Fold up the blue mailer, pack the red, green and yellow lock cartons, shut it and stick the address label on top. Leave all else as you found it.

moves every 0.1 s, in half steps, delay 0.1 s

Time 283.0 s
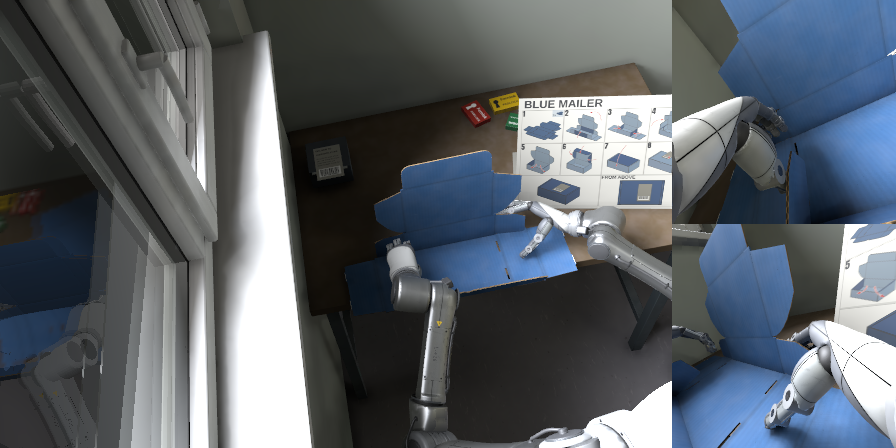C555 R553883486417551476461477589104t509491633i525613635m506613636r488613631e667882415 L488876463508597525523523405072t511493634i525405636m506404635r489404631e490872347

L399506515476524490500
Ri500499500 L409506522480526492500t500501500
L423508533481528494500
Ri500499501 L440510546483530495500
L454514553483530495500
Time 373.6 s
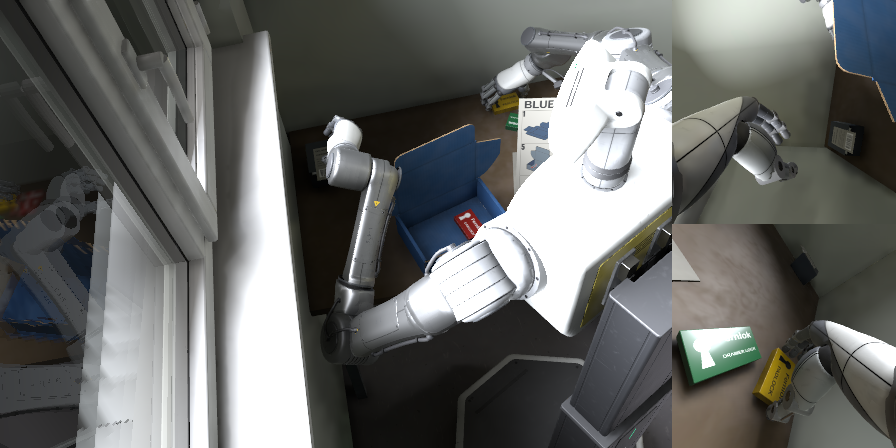C555 R567886602493597525402497482086t510500634i525603635m506602635r488603631e618785532 L451799501445573541456517412040t514477634i525421635m506421636r489421631e458816389

Rt500501500m500495500r500495500
Rt500502500i500499500m500499500r500494500
Rt500508501i500497501m500499500r500495500
Rt501515501i500494501m500498500
Rt501518500i500491501m500496500
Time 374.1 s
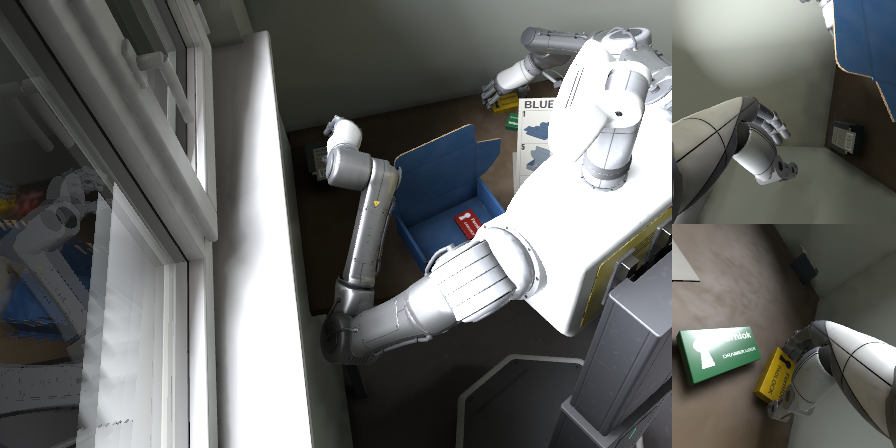C555 R567886602493597525402497482079t511503633i525598635m506599635r488595631e618785532 L451799501445573541456517412040t514477634i525421635m506421636r489421631e458816389

Rt501516500i499490500m500495500
Rt500515500
Rt500514500
Rt500515500
Rt500515500
Rt500515500
Rt500515500
R499488496t500515500
R499472496t500515500
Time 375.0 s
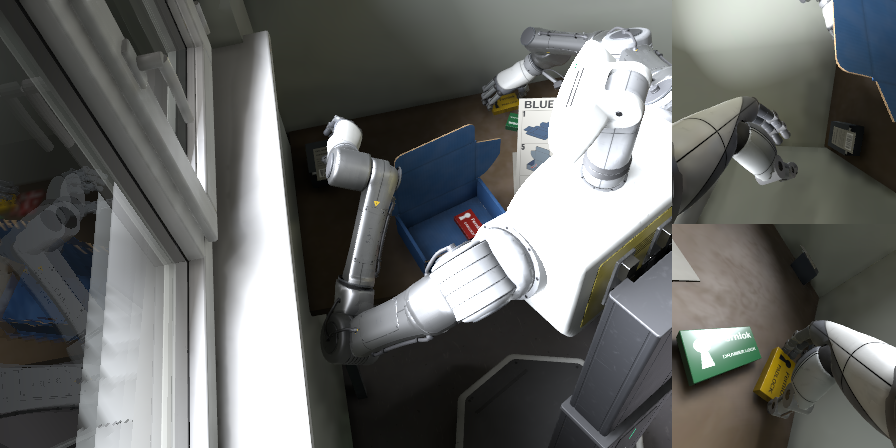C555 R566886602493597525402497482077t511506634i525598635m507599635r489594631e618785532 L451799501445573541456517412040t514477634i525421635m506421636r489421631e458816389

R501448496t500515500
R501420498t500515500e548438521
R504402495500496500500t500515500e550424522
R514390496500490500500t500515500e549424517
R520386496500482500500t500515500e542430513
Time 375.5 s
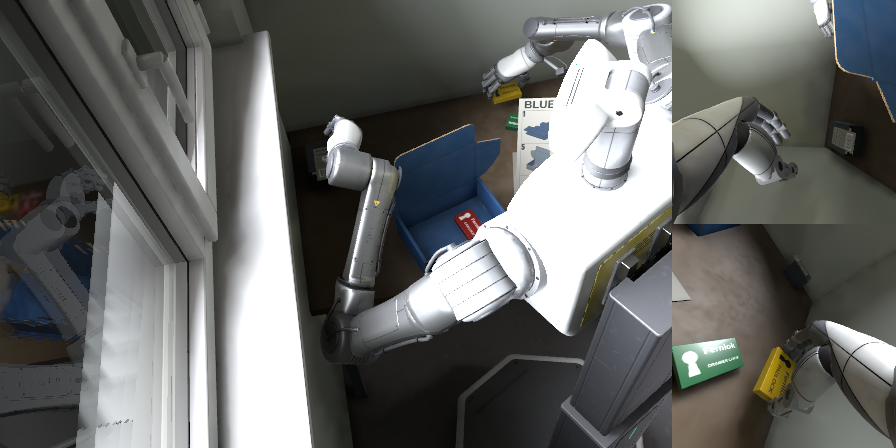C555 R567872602493596525402498481077t511506634i525598635m507599635r488594631e631772536 L451799501445573541456517412040t514477634i525421635m506421636r489421631e458816389

R522384496499478502500t500515500
R521386492498478501500t500515500
R521386488498478501500t500515500
R519386481498476501500t500515500e530444497
R518386474499474502500t500515500e528442496
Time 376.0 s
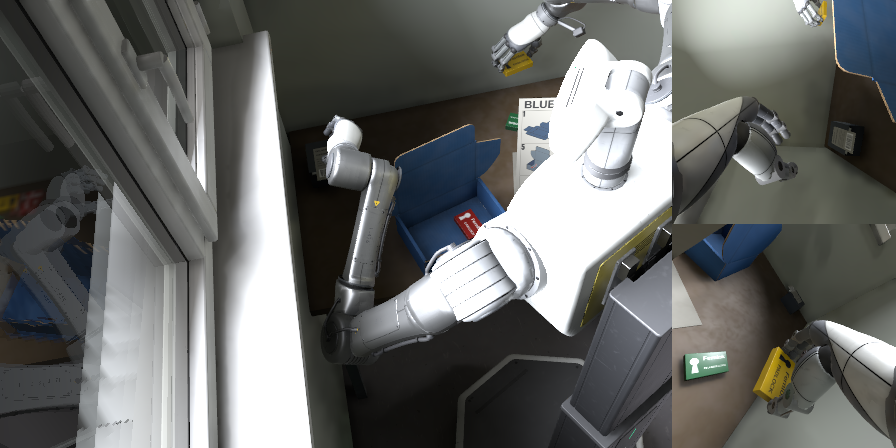C555 R572843601488596523407497464077t511506634i525598635m507599635r488594631e644754537 L451799501445573541456517412040t514477634i525421635m506421636r489421631e458816389

R515390465499474502500t500515500e527442494
R510394453498474501500t500515500e526446491
R506402439498472501500t500515499e529454486
R500414425499470502500t500515499e530456484
R494430410498472501500t500515500
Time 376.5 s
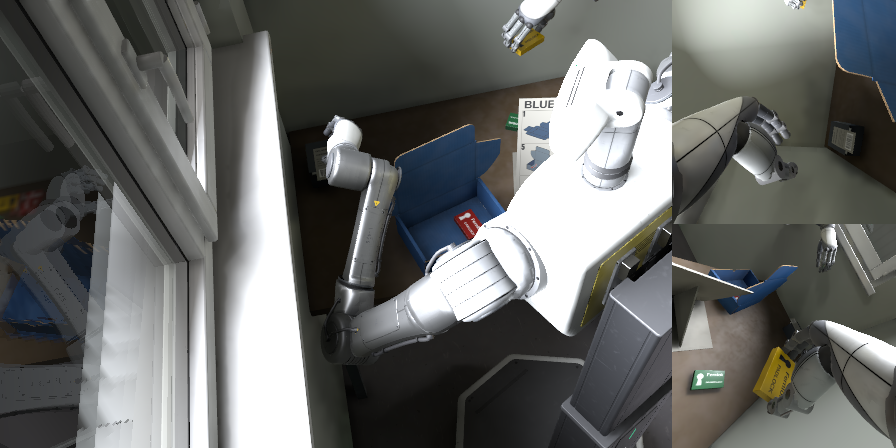C555 R575816590482596520418496443077t511506634i525598635m507599635r488594631e654738533 L451799501445573541456517412040t514477634i525421635m506421636r489421631e458816389

R487450400498474501500t500515500
R480470394498478501500t500515500
R475490390498480501500t500515500
R471506391499484502500t500515500
R468518392499488502500t500515500e502498499
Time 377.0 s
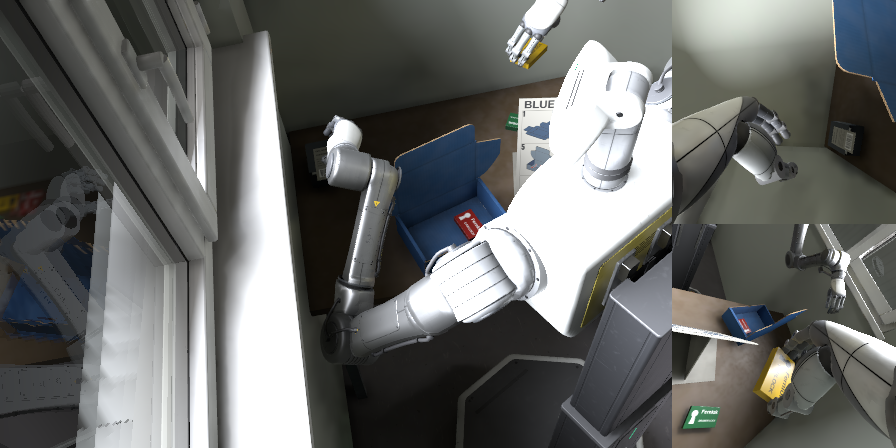C555 R572805565477596515432495427077t511505634i525598635m507599635r488594631e663729527 L451799501445573541456517412040t514477634i525421635m506421636r489421631e457817390

R466528393498490501500t500515500e499506502
R463536396498492501500t499515500e491514508
R462544400t499515500e488522511
R462546405t499515500e483522514
R462552407t499515499
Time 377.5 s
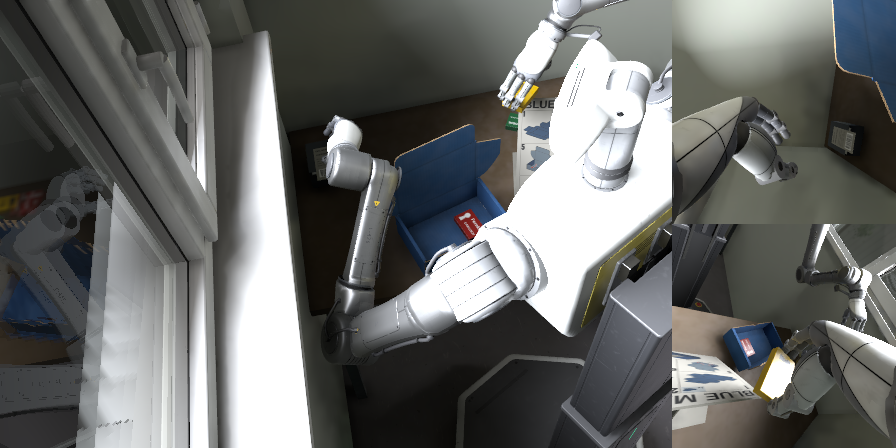C555 R563814538476596512438495422077t511505634i525598635m507599635r488594631e663730527 L451799501445573541456517412040t514477634i525421635m506421636r489421631e458816389

R459556408502500501500t499515499
R458558412502502501500t499515499
R458560414500506500500t499515500
R457564416500508500500t499515500
R454566419501510502500t499515500
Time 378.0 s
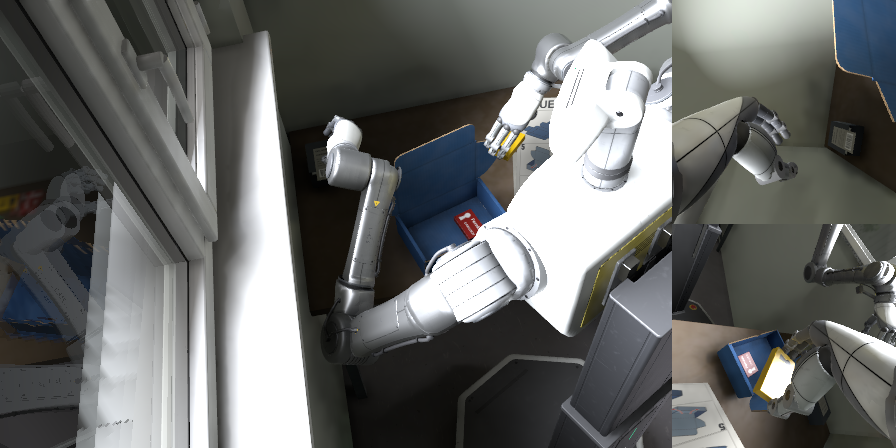C555 R551831513477597513436495424077t511505634i525598635m507599635r488594631e654748533 L451799501445573541456517412040t514477634i525421635m506421636r489421631e458816389

R453568423501512502500t499515500
R448572430502516501500t499515500
R444574439502522501500t499515500
R440574450502530499500t499515500
R440564469502536499500t499515500
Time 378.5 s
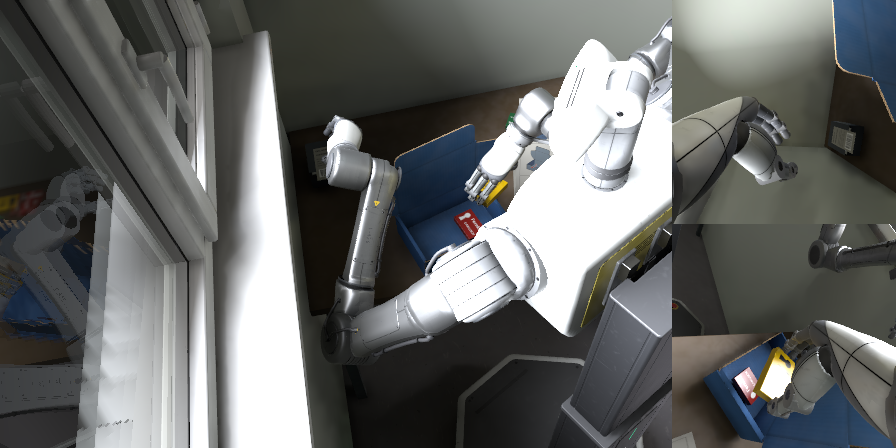C555 R537850494480597516425495434077t511505634i525598635m507599635r488594631e646785524 L451799501445573541456517412040t514477634i525421635m506421636r489421631e458816389

R445546494502538499500t499515499
R457530512502536499500t499515499
R473514521502528499500t499515499
R487504521502518499500t499515500
R496500513t499515500
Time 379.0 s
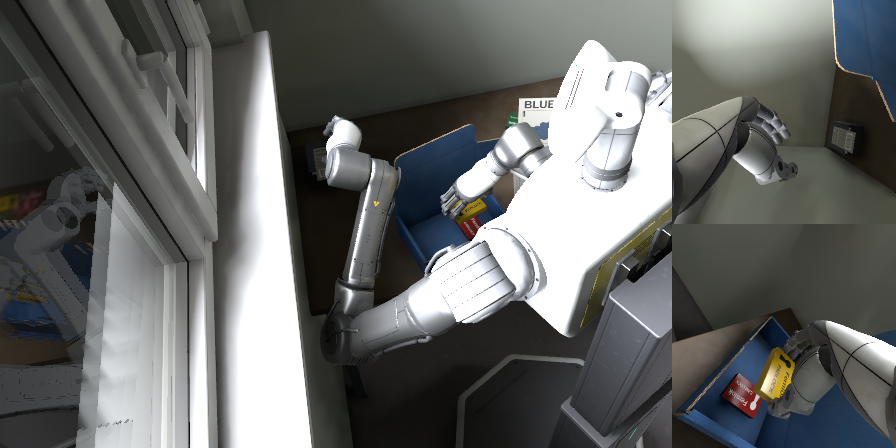C555 R526859494487597521410497457077t511506634i525598635m507599635r488594631e640802514 L451799501446573541456517412040t514477634i525421635m506421636r489421631e458816389

R501500504502504501500t499515500
Rt499515500
Rt499515500
R501512496t499515500i500491501
R501546496500498500500t499515500
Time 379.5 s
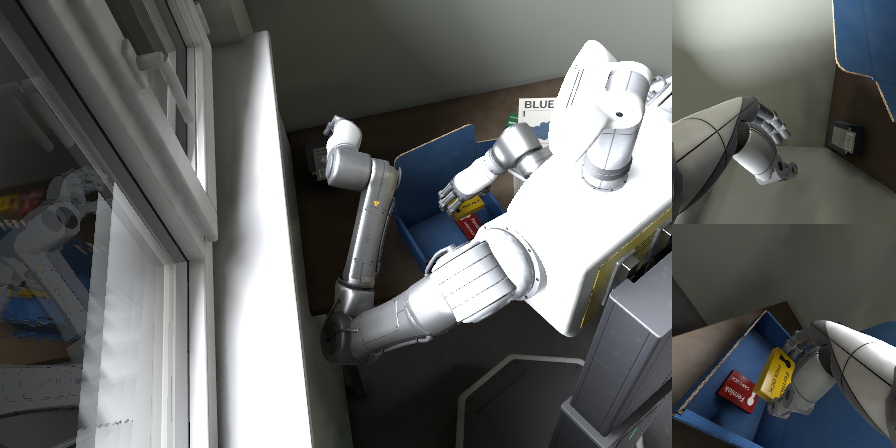C555 R526859496488597523408498461077t511505634i525598635m507599635r488594631e639804513 L451799501445573541456517412040t514477634i525421635m506421636r489421631e458816389

R501574496t499515499
R502582499t499514499i499490500
R502576499t498514499
R501554498t498514500i499489500
R501532498t499514500m500497500
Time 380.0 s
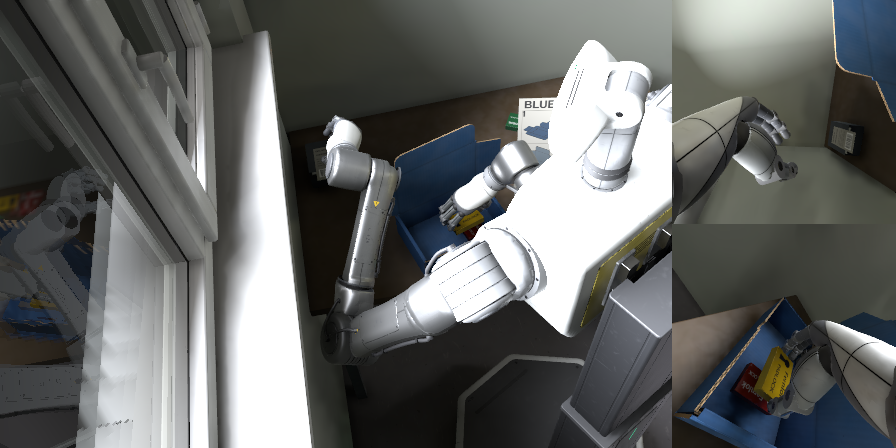C555 R526876496488597523408498460076t511506634i526598636m506597635r488594631e639810507 L451799501445573541456517412040t514477634i525421635m506421636r489421631e458816389

R501512498t499514499
R501502498t499514499i498490500
Rt499514499
Rt499514500
Rt499514500
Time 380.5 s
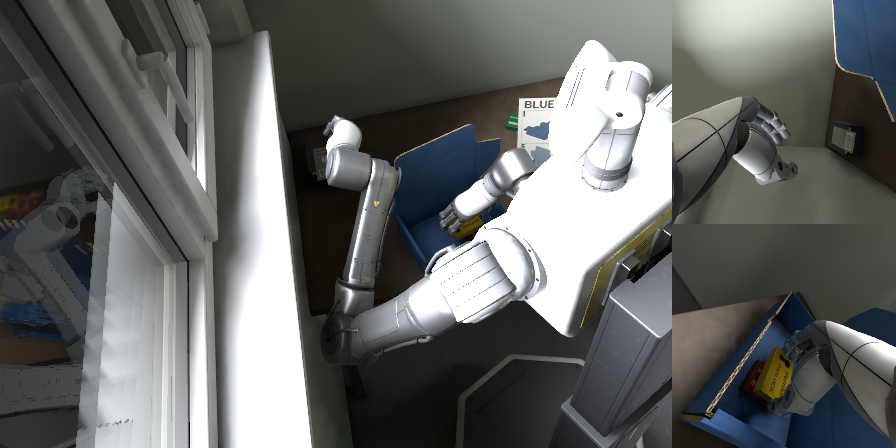C555 R526881496487597523409497460076t511506634i525598635m506597635r488594631e638812505 L451799501445573541456517412040t514477634i525421635m506421636r489421631e458816389

Rt499514500
R502502501t499515499
R504502501t499515499m501498500
R504502501t499515500
Rt498514500m501497500
Rt498513500
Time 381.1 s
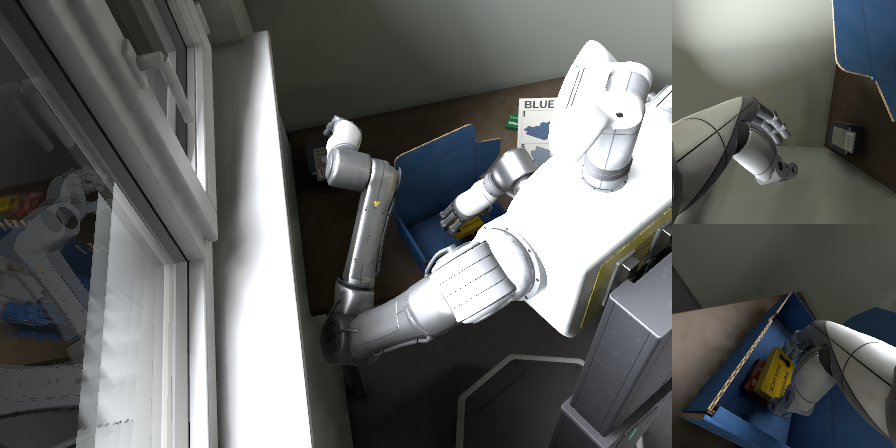C555 R526881496487597523409497460076t511507634i526599635m507598635r488594631e639812505 L451799500445573541456517412040t514477634i525421635m506421636r489421631e458816389

Rt498513500
Rt499507500i499495500m500498500 L522498503502502501500
Rt500501500i500501500m499500500 L558498509505506504500
Rt500499500m500501500r500501500 L572500510507506504500
Rm500501500 L561500504506502502500
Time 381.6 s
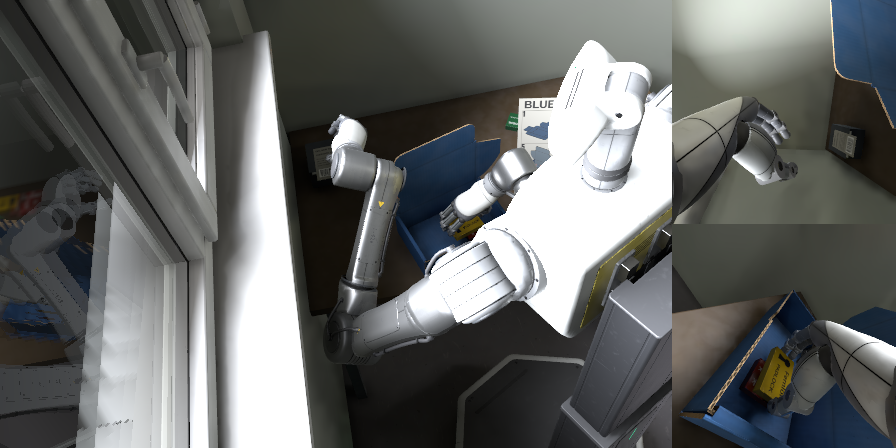C555 R526881496487597523409498460077t511506634i526600635m507598634r488594631e639812505 L456799502446572543454518413040t514477634i525421635m506421636r489421631e460818391

R500498500t500499500i500501500m500501500r500502500 L538500499504498499500
Rt500499500m500501500r500502500
R499488498t499495500i500504500m500505501r500506500
R501474498t499491500i499507500m500509501r500511500
R501454498t498489500i499509500m500511501r500511500
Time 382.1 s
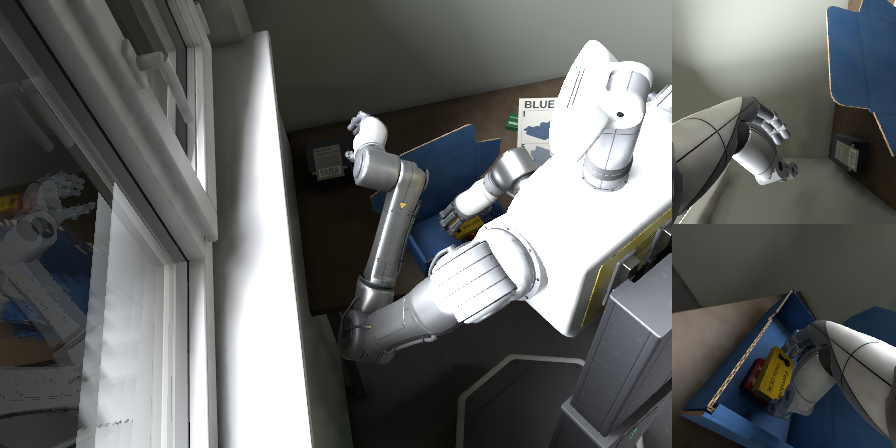C555 R526880496487597523408498460083t511503634i526602635m507601635r488597631e639811506 L465800503445570546454520414040t514477634i525421635m506421636r489421631e465821392

R501436498m500507500r500509500
R501426496i500501500m500502500r500506500
R501424498r500503500
R513422504499500504500m500499500
R541420515498500514500
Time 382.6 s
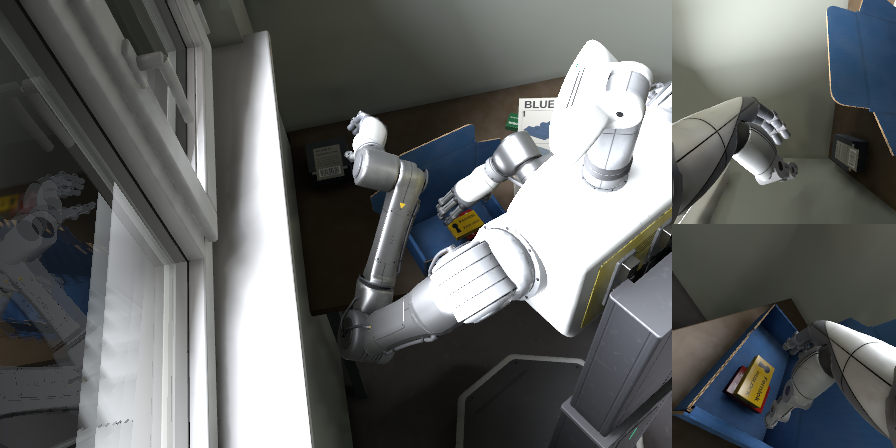C555 R526864496487596523408497460102t509492634i525610635m507611635r488611631e640806511 L465800503445570546454520414040t514477634i525421635m506421636r489421631e465821392

R562420521497498522500
R571422526496498526500
R572424533494498525500
R569426536494496525500
R567428540494496527500 L499500498
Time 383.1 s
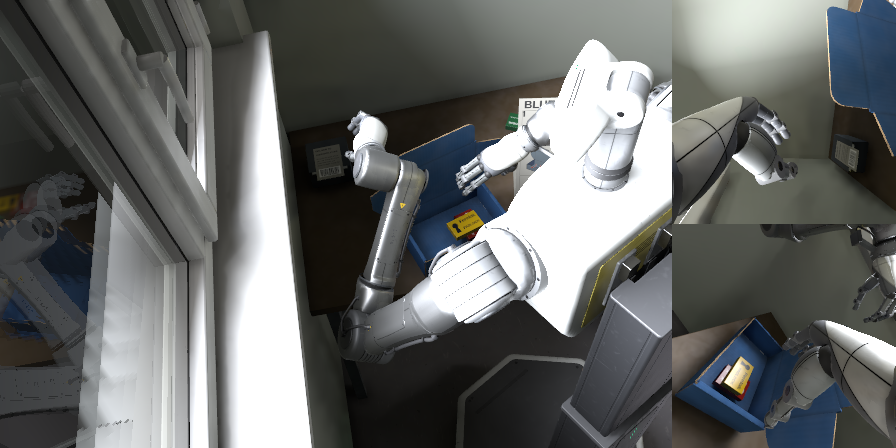C555 R540843502470593520411480459102t509492634i525610635m507611635r488611631e662788513 L465799502445570546454520414040t514477634i525421635m506421636r489421631e465821392

R566430545494496527500
R566434550492496527500
R565438554491496529500
R565440560491498529500
R565444566489498528500
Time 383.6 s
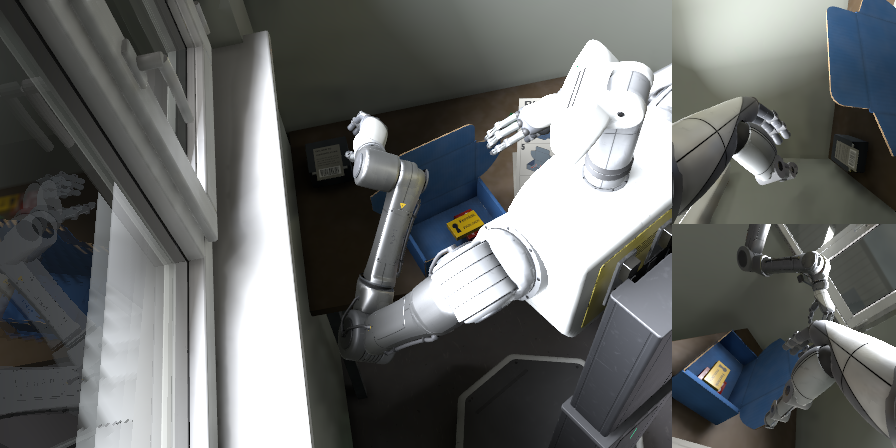C555 R557825514447584512421456458102t509492634i525610635m507611635r488611631e680755513 L465800503445570546454520414040t514477634i525421635m506421636r489421631e465821392

R566450571486498525500
R568454571485496522500
R569456567484498518500
R572458564483500514500
R578456553483502509500
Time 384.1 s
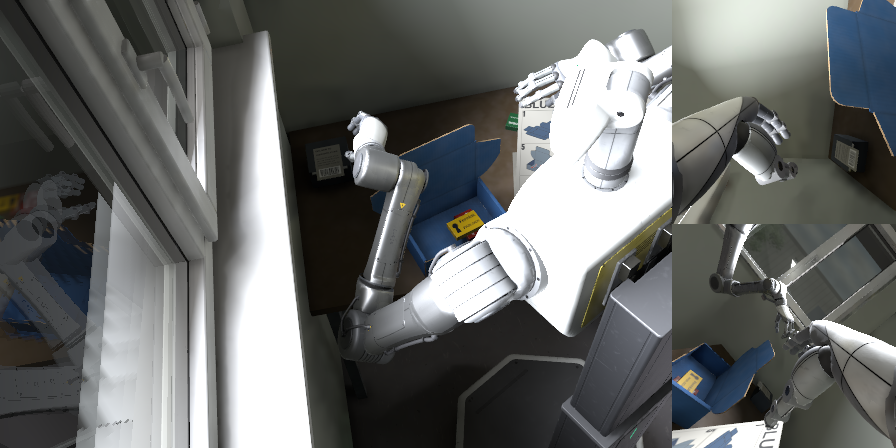C555 R575810534429570500434434465102t509492634i525610635m507611635r488611631e682733511 L465800503445570546454520414040t514477634i525421635m506421636r489421631e465821392

R582450540482502503500
R585444524482504497500
R586438512483506493500
R575444500488504492500
R554458496492502493500
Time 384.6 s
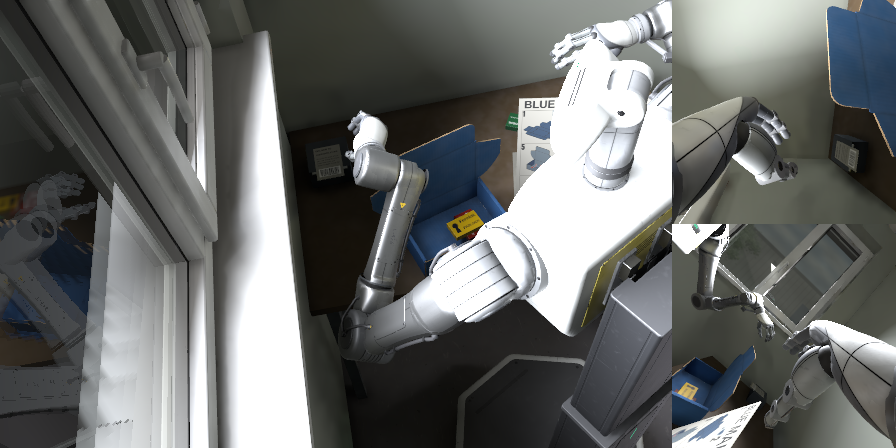C555 R595798542429570492433429476102t509492634i525610635m507611635r488611631e684720506 L465800503445570546454520414040t514477634i525421635m506421636r489421631e465821392

R531476495495502496500
hold
hold
hold
hold
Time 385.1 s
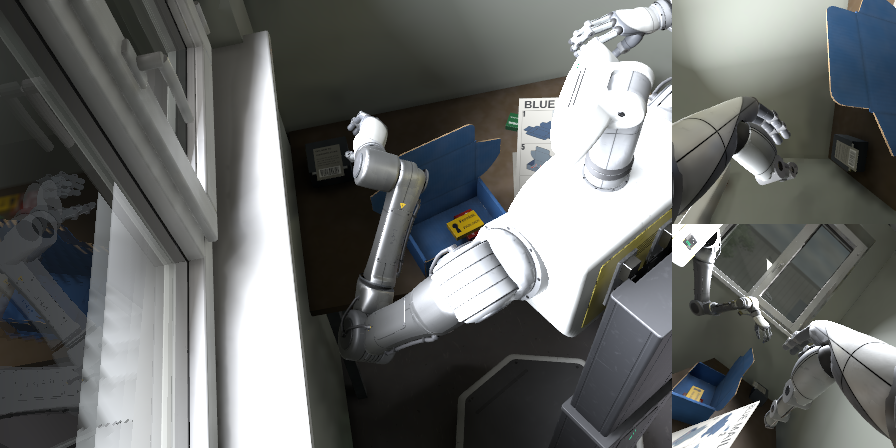C555 R602792541431571490431430480102t509492634i525610635m507611635r488611631e684713503 L465800503445570546454520414040t514477634i525421635m506421636r489421631e465821392

hold
hold
R500496494 L497498495
R500496494
L499498496
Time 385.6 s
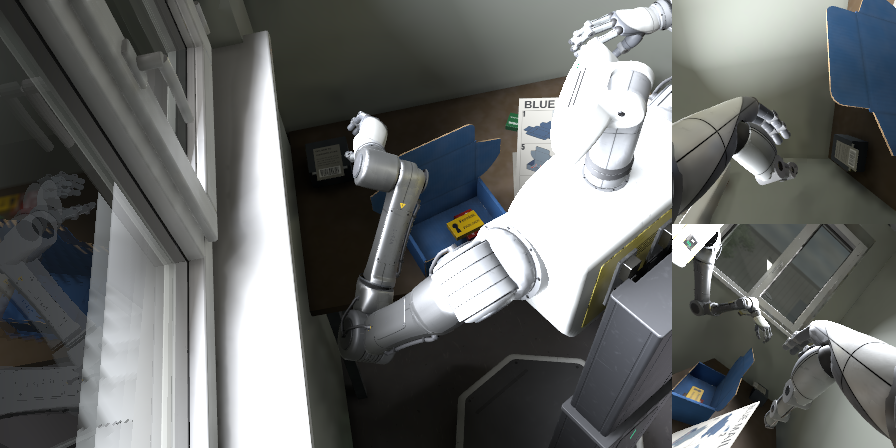C555 R603792541431571490431430480102t509492634i525610635m507611635r488611631e684712502 L465800502445570546454520414040t514477634i525421635m506421636r489421631e465821392

hold
R499498496
B500500501
B500500510
B501499527
B502498545
B503498556
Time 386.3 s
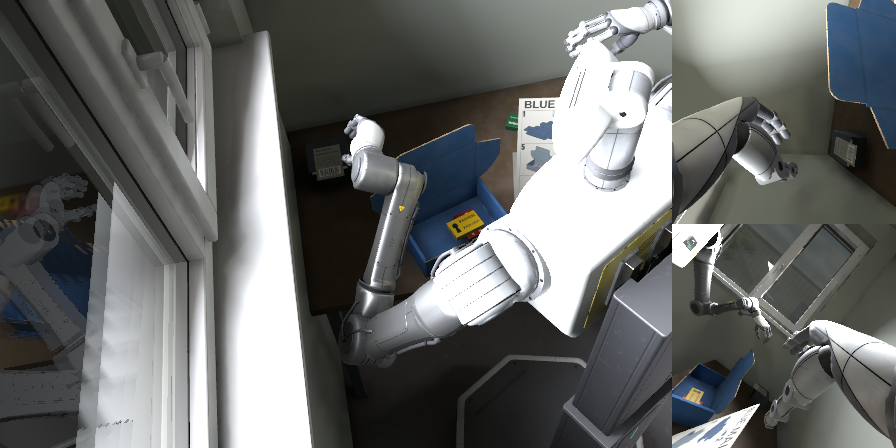C555 R598792542431571488432430478102t509492634i525610635m507611635r488611631e680712506 L461799499444570544457520412040t514477634i525421635m506421636r489421631e465821388

B503498561
B503498559
L502498494 B502498550
B502498534
B501499515
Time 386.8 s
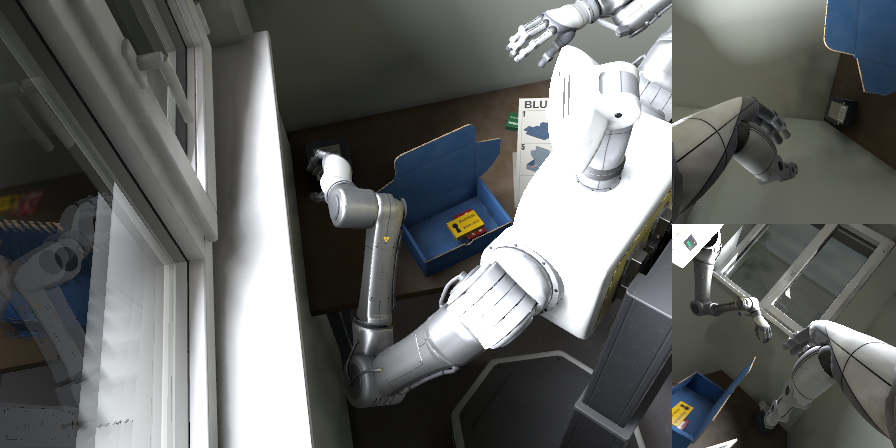C555 R565792545436572473438430464102t509492634i525610635m507611635r488611631e653712529 L441800473436570530477520405040t514477634i525421635m506421636r489421631e470821366

hold
hold
hold
hold
R496526526497510489500
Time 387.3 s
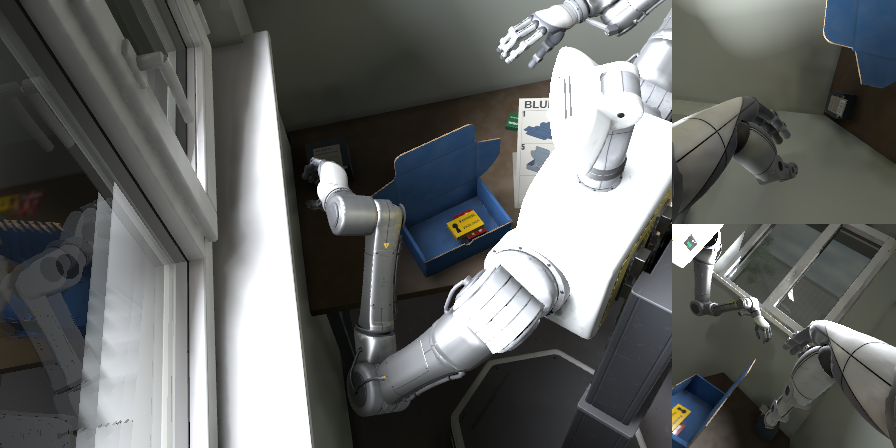C555 R563792545436571472439430463102t509492634i525610635m507611635r488611631e652712530 L441800472435570530478520404040t514477634i525421635m506421636r489421631e470821365

R497554556494520479500
R502568568493526475500
R507570565494526473500
R510570557494526473500
R511570552494526473500
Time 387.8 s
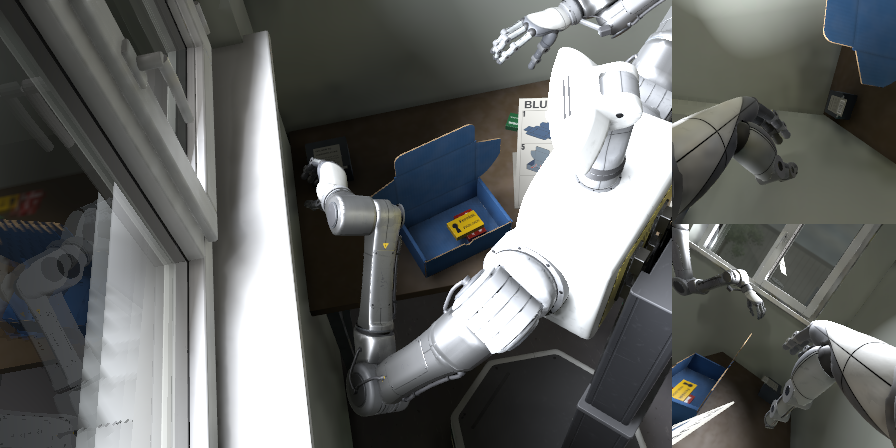C555 R564806559445580477423440477102t509492634i525610635m507611635r488611631e651720533 L440800472435570530478520404040t514477634i525421635m506421636r489421631e470821365

R515572546494526473500
R516574543494526473500
R518576537496526474500
R519576535496526474500
R518576529494526473500
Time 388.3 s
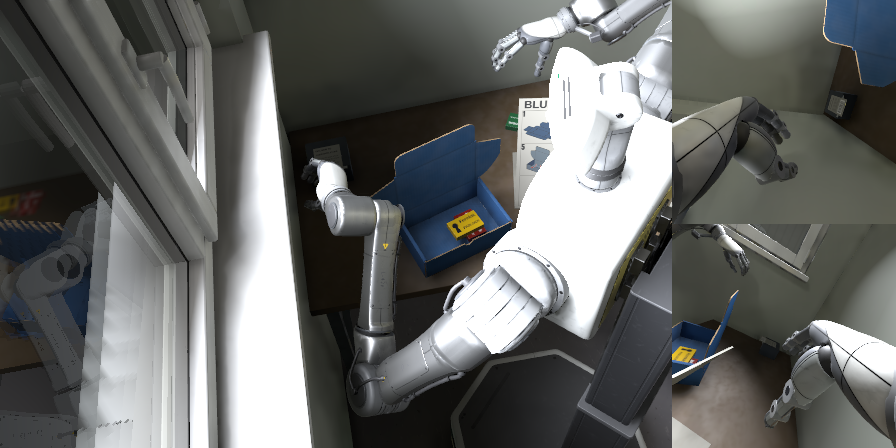C555 R568828572462591482407462503102t509492634i525610635m507611635r488611631e649733536 L440800472435570530478520404040t514477634i525421635m506421636r489421631e470821365

R518576524494526473500
R514578521496526474500
R512578516496526474500
R509578513494526473500
R505576512493524475500
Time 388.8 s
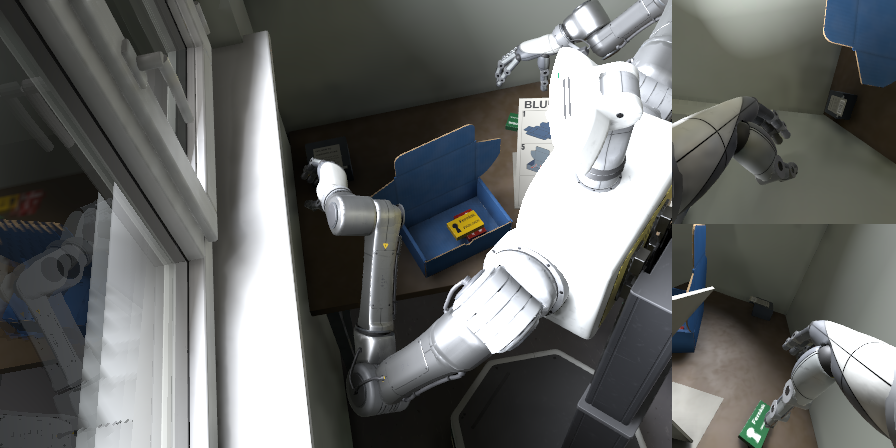C555 R572847579479596483404483524102t509492634i525610635m507611635r488611631e647741539 L440800472435570530478520404040t514477634i525421635m506421636r489421631e470821365

R500558506496518480500
R499538502498512487500
R500516500500506492500 L501498496
hold
R499496496502500501500
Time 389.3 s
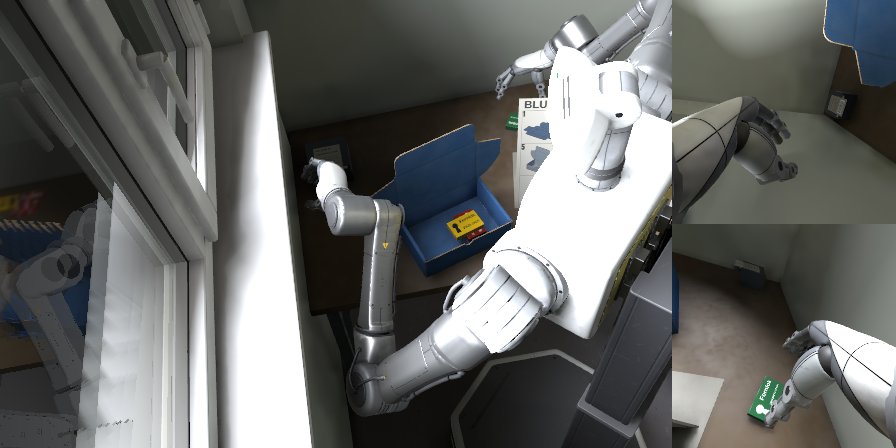C555 R574862581492598480408500539102t509492634i525610635m507611635r488611631e642748541 L440800472435570530478520404040t514477634i525421635m506421636r489421631e470821365

hold
hold
R501498498
hold
R503520497
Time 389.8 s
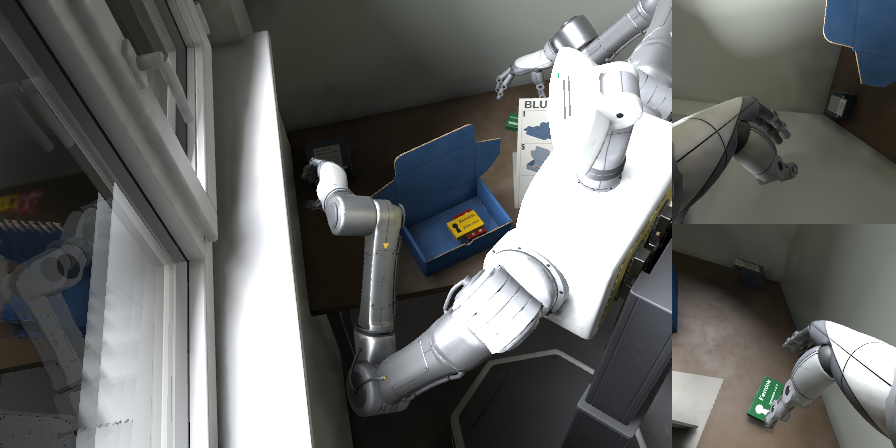C555 R573861581491598481408499539102t509492634i525610635m507611635r488611631e642748541 L440800472435570530478520404040t514477634i525421635m506421636r489421631e470821365

R506558494500502500500
R507588492
R504594495
R501580496
R501558496
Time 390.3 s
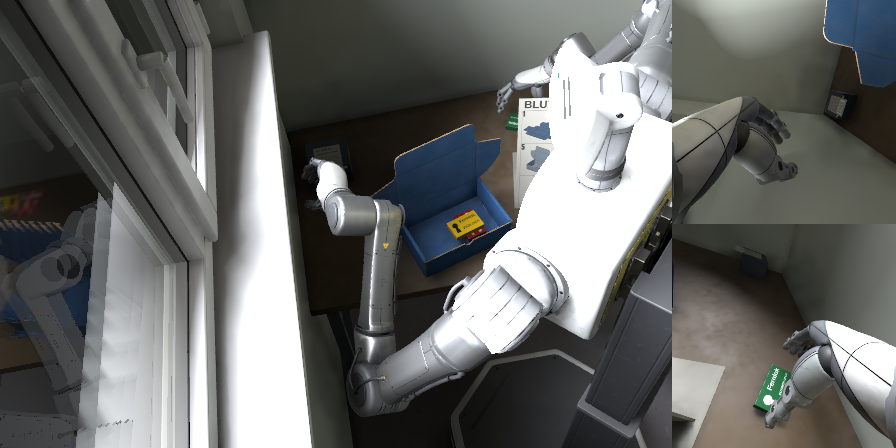C555 R574878580491598480408500539102t509492634i525610635m507611635r488611631e639762540 L440800472435570530478520404040t514477634i525421635m506421636r489421631e470821365

R501534496
R501512496
hold
hold
hold
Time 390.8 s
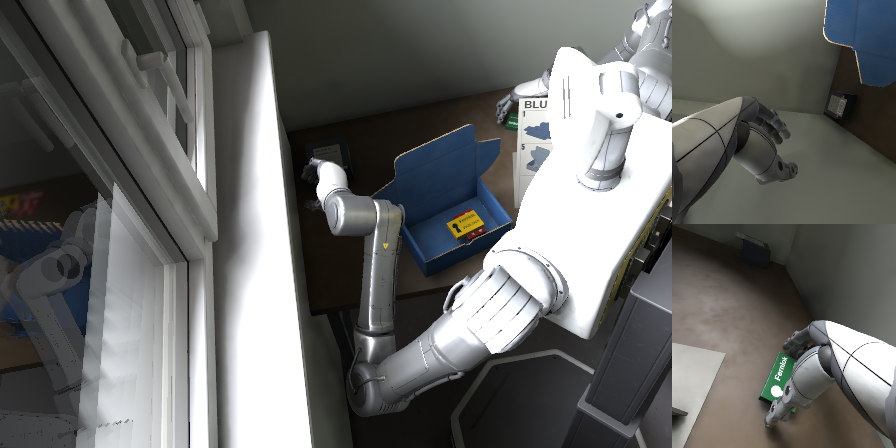C555 R574886580491598481408500539102t509492634i525610635m507611635r488611631e636770539 L440800472435570530478520405040t514477634i525421635m506421636r489421631e470821365

hold
hold
R500496500
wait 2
R499498498
hold
Rt500501500i500497500m500499500r500498500
Rt501504500i500494500m500495500r500495500
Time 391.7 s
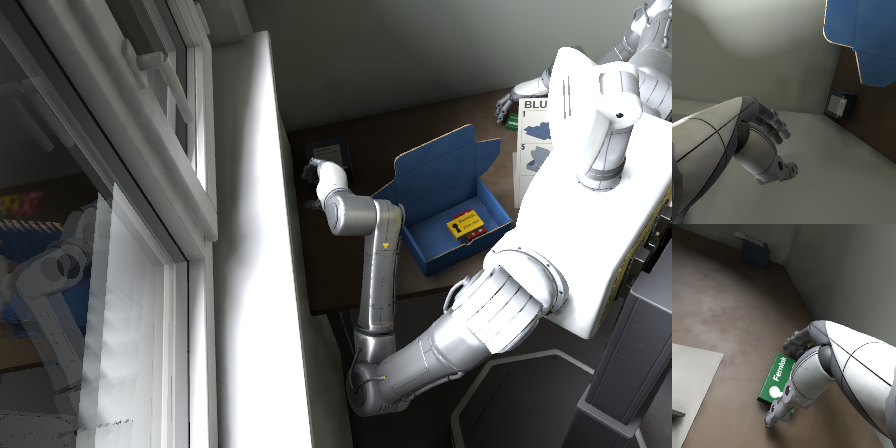C555 R574886581491598481408500539102t509492634i525610635m507611635r488611631e636770539 L440800472435570530478520404040t514477634i525421635m506421636r489421631e470821365

Rt501504500
Rt501504500i500495500m500495500r500495500
Rt501504500i500494500m500495500r500495500
Rt501504500i500494500m500495500r500495500
Rt501504500i500494500m500495500r500495500
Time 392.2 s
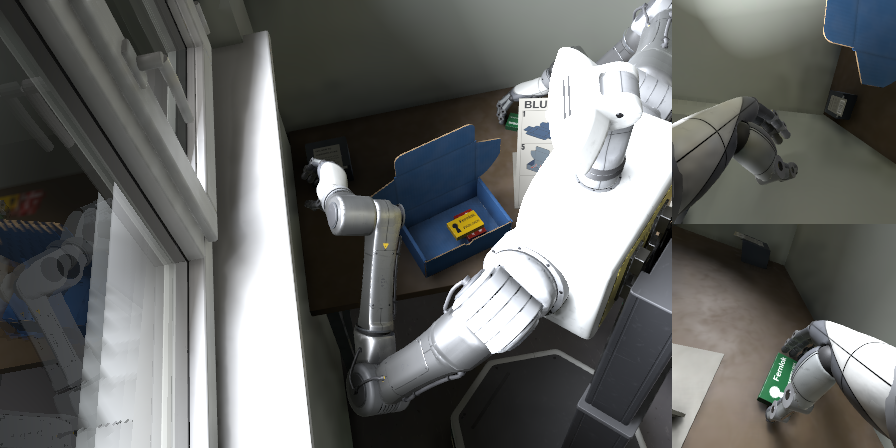C555 R574886581491598481408500539086t510499634i525600635m507603635r488603631e636770539 L440800472435570530478520404040t514477634i525421635m506421636r489421631e470821365

Rt501504500i500494500m500495500r500495500
Rt500501500i500494500m500495500r500495500
Rt500499500i500499500m500495500r500495500
Rm500495500r500495500
Rt500501500i500501500m500495500r500495500
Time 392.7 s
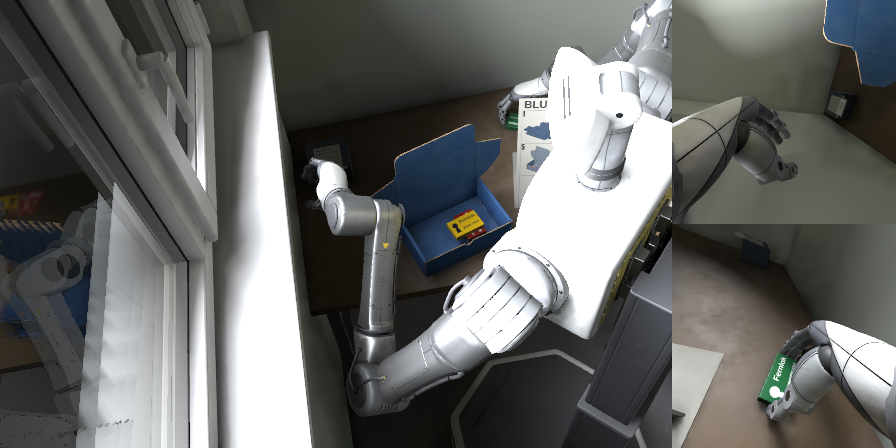C555 R574886581491598481408500539080t510499634i525596635m507596635r489595631e636770539 L440800472435570530478520404040t514477634i525421635m506421636r489421631e470821365

Rt500505501i500497501m500500499r500499500
Rt501512501i500494500m500500499
Rt501518501i499491500m500498500r500499500
Rt501517501m500496500
Rt500516501i499491500m500495500
Rt500515501
Rt500515500
Rt500515500
Rt500515500
Rt500515501
Rt500515501
R501494496t500515501
